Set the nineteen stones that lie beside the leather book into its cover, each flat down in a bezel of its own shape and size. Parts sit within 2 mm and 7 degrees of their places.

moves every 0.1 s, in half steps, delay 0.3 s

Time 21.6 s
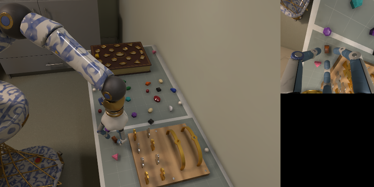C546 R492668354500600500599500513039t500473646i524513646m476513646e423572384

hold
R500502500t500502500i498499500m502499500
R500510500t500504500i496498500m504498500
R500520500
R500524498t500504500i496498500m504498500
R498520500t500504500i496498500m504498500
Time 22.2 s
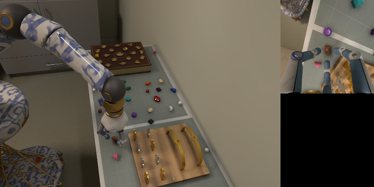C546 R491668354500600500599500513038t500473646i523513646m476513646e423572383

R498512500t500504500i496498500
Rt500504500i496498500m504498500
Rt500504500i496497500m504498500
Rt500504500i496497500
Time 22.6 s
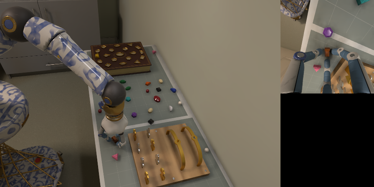C546 R491673354500600500599500512028t500478646i519511647m481511646e424574383

Rt500504500i496497500m504498500
Rt500499500i499500500m504498500
Rm501499500
Rt500504498i495497497m503498498
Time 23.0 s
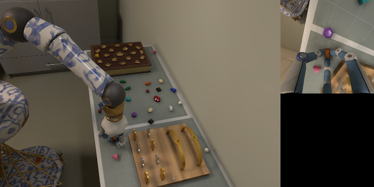C546 R491673354500600500599500513018t500483646i515508647m485509646e424574383

R500498500i494496497m504498498
R500484500m503499498
R498466500m503498498
R492446498
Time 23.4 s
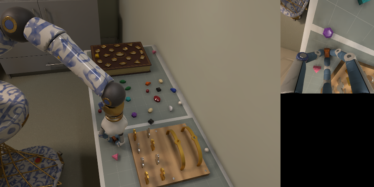C546 R491673354500600500599500513016t500482646i514508647m487507646e424574383

R482434496
R466442490i495496497m504498498
R454460486t500505498i494496497
R456482488i493495497m505498498
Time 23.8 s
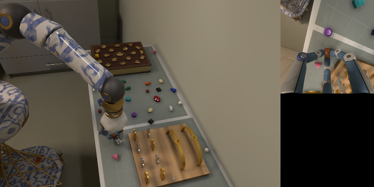C546 R491667354500600500599500513014t500484646i513508646m487507646e422570383

R466496492e482480506
R480502494t500505498e492492508
R490504496
hold
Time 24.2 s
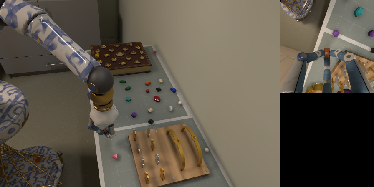C546 R482658352501600500599499513014t500484646i512508646m488507645e414561383

R498500500
hold
hold
hold
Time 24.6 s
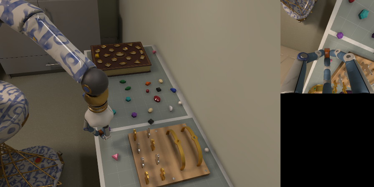C546 R479658351500600500599500513014t500484646i512508647m488507646e413560384

B504505500
B510515500
B517526500
B523534500
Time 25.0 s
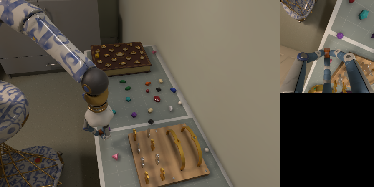C546 R479658351500600500599500513014t500484646i512508647m488507646e413560384

B528542500
B532548500
B535552500
B537553500
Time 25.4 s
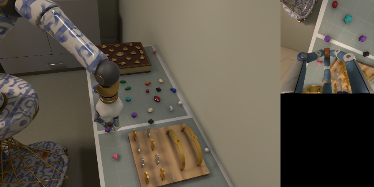C546 R488658363500600500599500513014t500484646i512508647m488507646e421560393

B536553500
B534550500
B530545500
B525537500
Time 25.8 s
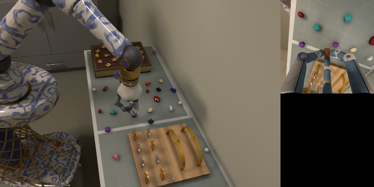C546 R505658383500600500599500513014t500484646i512508647m488507646e437560413

B519528500
B513518500
B506508500
hold
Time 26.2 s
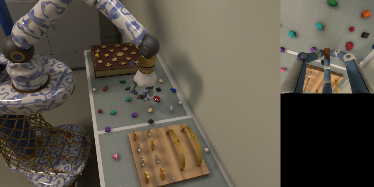C546 R519658401500600500599500513014t500484646i512508647m488507646e452560431

hold
hold
hold
hold
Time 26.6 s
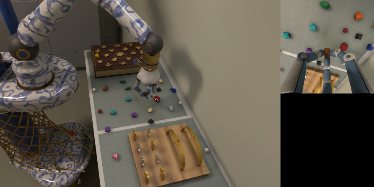C546 R521658403500600500599500513014t500484646i512508647m488507646e455560436

R498494516500504500500
R498490538500510500500
R496490570500522500500t500506498i493495496m504499498
R495492596500534500500
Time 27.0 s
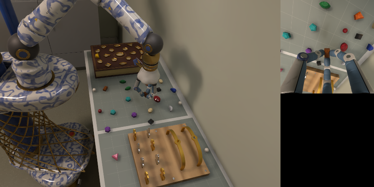C546 R521658404500600500599500512014t500484646i512508647m488507646e455560436

R493494616500544500500
R493494624500548500500e472504568
R493496628502548500500e472510570
R493498628502550500500
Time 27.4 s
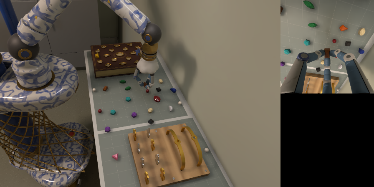C546 R520656420500600499600500493014t500484646i512508647m488507646e451559443

R495500628500550500500
R493500626500548500500
R493502618502546500500
R495502604502540500500e484528550
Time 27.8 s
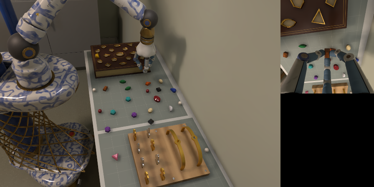C546 R519656444501600499592499462014t500484646i512508647m487507646e445560458

R497504576502528500500
R496504550500516500500
R498506524
R500508508
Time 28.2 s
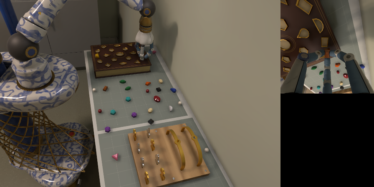C546 R518656471500600499573499431014t500484646i512508647m487507646e441566470

R500504500502500500500
hold
hold
hold
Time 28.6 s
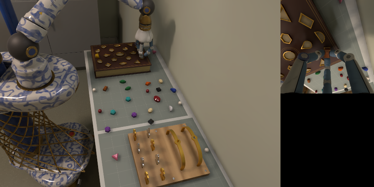C546 R518658476500600499569499428014t500484646i512508647m487507646e440568473

hold
R500504498500498500500
R498506498500496500500
R498508498500496500500
R500506498
R500506500
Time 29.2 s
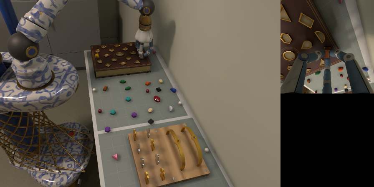C546 R518658476500600499570499428014t500484646i512508647m487507646e441568473

R500506500
R500504500
R500504500
hold
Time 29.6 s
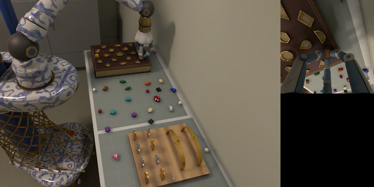C546 R518659476500600499571499430014t500484646i512508647m487507646e441568473

hold
Rt500503499i497497499m502499500
R500502500t500500499i500499500m501500500
R500500500500500500500t500499500i501500500m499501500
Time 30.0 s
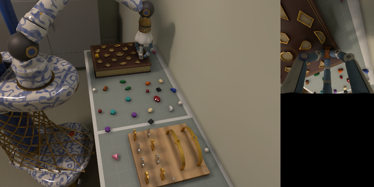C546 R518660476501600499571499430013t500484646i511508646m487507646e441568473

Rt500499500i502501500
R500498500t500498500i503501500m498501500
R500492498t500497500i503502500m497502500
R502480492500498500500t500492500i509504500m492505500
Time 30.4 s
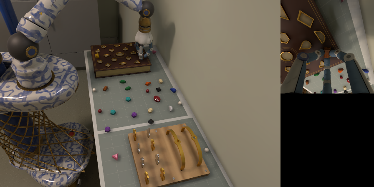C546 R518660476501600499571499430015t500483646i512508646m487508646e441568473

R502472484500492500500t500492500i509504500m492505500
R508478460500474500500
R514490434500454500500t500497500m496502501
R517500414500440500500
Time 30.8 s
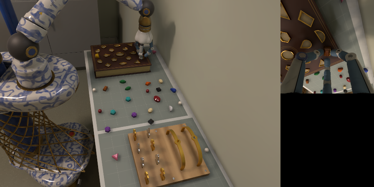C546 R518658475501600499571499430024t500479647i516511646m483510646e441567472

R517506404500430502500i501500500e528488452
R517512404500428500500
R517522406498428500500
R515532420498434500500
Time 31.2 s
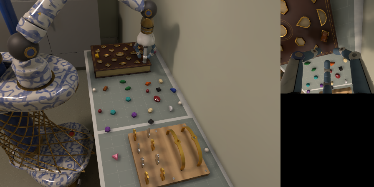C546 R520655463501600500589499455038t500473647i523513646m477513647e443563464

R512540438500444500500
R508540464500462500500
R504536482498478500500
R500526492498490500500
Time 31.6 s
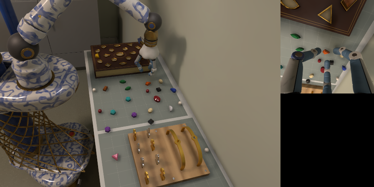C546 R524660443500600500600500505038t500473647i523513646m476514647e450563454

R500514498
hold
hold
hold
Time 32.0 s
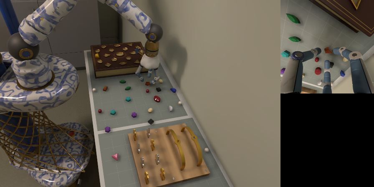C546 R525668438499600499597501525038t500473647i523513646m476514647e455565451

hold
R498512500t500503500i498499501m503498500
R498524500t500505500i497498501m505497500
R500526500t500505500i496498500
R500520498t500505500i495497500m505497500
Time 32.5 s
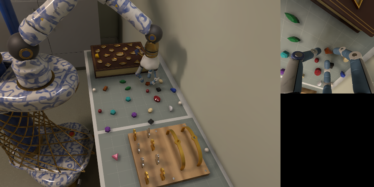C546 R525668438500600499597501525038t500473647i523513646m476514647e455565451

R500510500t500505500i495497500m505497500
Rt500505500i495497500m505497500
R500500500t500505500i495497500m505497500
Rt500505500i495497500m505497500
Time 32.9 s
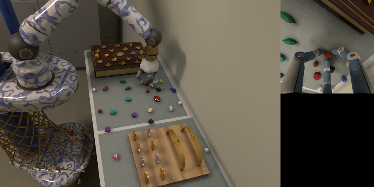C546 R524673438499600499597501525028t500478647i520511647m481511647e456567451

Rt500505500i495497500m505497500
Rt500502499i496498498m504498498
Rt500505497i492496495m508495495
hold
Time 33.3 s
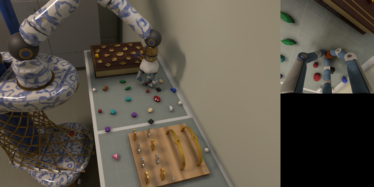C546 R524673438500600499597501525017t500484647i515508647m486508647e457567451

R500498500
R498482500m507496496
R496466502
R484454510i494496497e472476508
